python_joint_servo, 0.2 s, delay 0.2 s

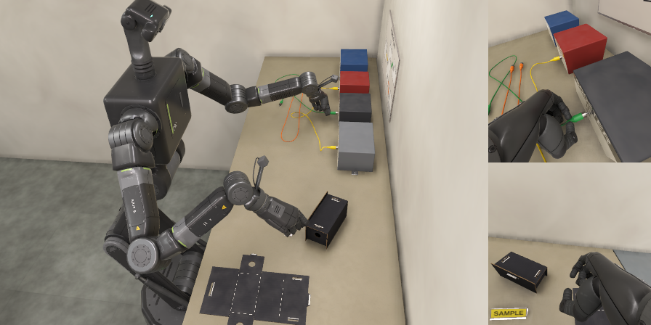R joints 20 46 -6 120 44 -82 55, 470 -288 173, 14 40 -91, 94 -34 0, 12, tips 17 28 106, 18 66 107, 6 44 74, -10 40 66, -22 39 60. L joints 31 30 -2 71 4 -81 91, 556 509 22, 39 -18 -90, 1 -98 21, 0, tips 17 -36 106, 19 -54 108, 7 -44 74, -10 -40 66, -21 -39 59. Torso joints 373. Base. Camera 559 -1169 1112, -18 76 -63, 98 18 -7
right.servo_j([0.347, 0.807, -0.107, 2.088, 0.769, -1.430, 0.966])
right.gripper.move(0.012)
right.move_thumb(0.017, 0.028, 0.106)
right.move_index(0.018, 0.066, 0.107)
right.move_middle(0.006, 0.044, 0.074)
right.move_ring(-0.010, 0.040, 0.066)
right.move_little(-0.022, 0.039, 0.060)
left.servo_j([0.543, 0.529, -0.027, 1.236, 0.068, -1.410, 1.591])
left.gripper.move(0.000)
left.move_thumb(0.017, -0.036, 0.106)
left.move_index(0.019, -0.054, 0.108)
left.move_middle(0.007, -0.044, 0.074)
left.move_ring(-0.010, -0.040, 0.066)
left.move_little(-0.021, -0.039, 0.059)
torso.move(0.373)
base.move(0.000, 0.000, 0.000)

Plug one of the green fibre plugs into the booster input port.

right.servo_j([0.347, 0.807, -0.108, 2.087, 0.769, -1.430, 0.965])
right.move_little(-0.021, 0.039, 0.059)
left.servo_j([0.554, 0.526, -0.031, 1.223, 0.066, -1.406, 1.590])
left.move_thumb(0.020, -0.056, 0.094)
left.move_index(0.023, -0.036, 0.095)
left.move_middle(0.007, -0.044, 0.069)
left.move_ring(-0.010, -0.040, 0.061)
left.move_little(-0.020, -0.040, 0.054)
